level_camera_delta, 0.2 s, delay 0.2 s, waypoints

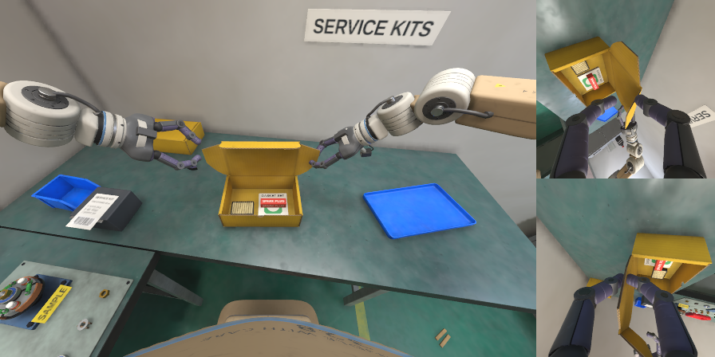R 140 373 410, -59 77 25, -13 21 -97, 0, tips 0 -7 145, 0 7 146. L -179 282 348, 59 65 48, -5 -57 82, 26, tips 0 22 146, 0 -21 146. Base. Head 0 48. Camera 1331, 0 75 67, 100 0 0

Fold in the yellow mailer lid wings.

R500501501499501500500t500516492i500476487 L466550554460498498501i500501499 B500500500
